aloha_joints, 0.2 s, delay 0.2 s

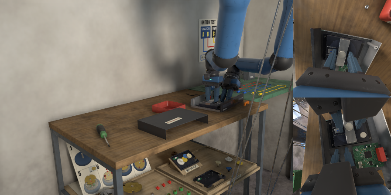R joints 19 6 82 32 -104 -114, 427 -213 28, -9 57 -82, 99 16 0, 19. L joints -43 25 66 0 -91 -37, 448 -132 50, 0 0 -100, 99 16 0, 37. Torso joints 734. Base. Camera -465 1035 427, 76 -61 -24, -63 -77 -4
[-0.758, 0.438, 1.152, -0.001, -1.586, -0.649, 0.39, 0.325, 0.096, 1.436, 0.551, -1.808, -1.996, 0.20, 0.734, 0.000, 0.000, 0.000]

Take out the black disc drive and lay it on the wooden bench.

[-0.757, 0.448, 1.112, -0.001, -1.558, -0.650, 0.39, 0.329, 0.107, 1.390, 0.547, -1.782, -2.017, 0.20, 0.733, 0.000, 0.000, 0.000]
